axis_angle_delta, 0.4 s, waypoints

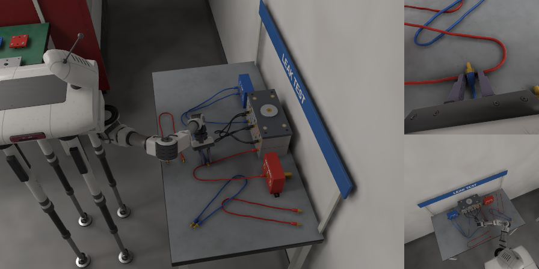R 700 -95 16, 10 -64 -76, -99 -15 0, 29. Base. Camera 513 -1250 1621, 9 64 -76, 99 -16 -2

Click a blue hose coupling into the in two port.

position: 0.0 0.0 -0.4; rotation: 0.94 0.35 -0.01 0.4; gripper: 0.0
base: 0.0 0.0 0.0
